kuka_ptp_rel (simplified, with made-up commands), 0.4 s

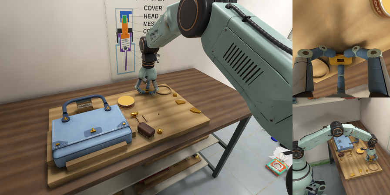R joints 5 50 61 1 58 -30, 619 -51 33, 0 0 -100, 90 43 0, 31, tips 0 -23 131, 16 6 132, -27 15 132. Torso joints 201. Base. Camera 12 278 462, 73 -40 -56, -45 -89 4

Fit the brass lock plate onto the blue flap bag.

PTP_REL {A1 -4.93, A2 -9.69, A3 14.39, A4 -1.00, A5 -4.79, A6 -1.05}
GRIP(16.4)
